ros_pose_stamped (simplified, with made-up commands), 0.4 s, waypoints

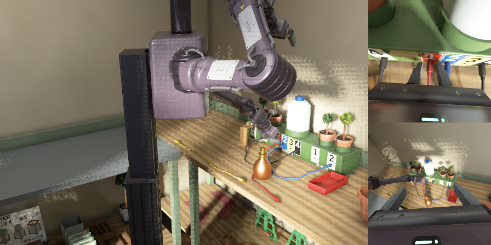R 363 -25 623, 43 75 -50, 83 -55 -10, 110. L 521 498 48, 52 31 -79, 50 -87 -1, 32. Base. Camera 49 -1255 758, 0 95 -32, 100 -1 -4
right_pose: {position: {x: 0.3629, y: -0.0247, z: 0.6227}, orientation: {x: -0.774, y: -0.387, z: -0.418, w: 0.276}}
right_gripper: {position: 0.1100}
left_pose: {position: {x: 0.5207, y: 0.4985, z: 0.0477}, orientation: {x: -0.915, y: -0.244, z: -0.309, w: 0.086}}
left_gripper: {position: 0.0317}
base: {forward: 0.0000, left: 0.0000, turn_left: 0.000}

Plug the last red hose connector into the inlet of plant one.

right_pose: {position: {x: 0.3636, y: -0.0241, z: 0.6224}, orientation: {x: -0.774, y: -0.387, z: -0.418, w: 0.277}}
left_pose: {position: {x: 0.5057, y: 0.4458, z: 0.1275}, orientation: {x: -0.936, y: -0.144, z: -0.318, w: 0.050}}
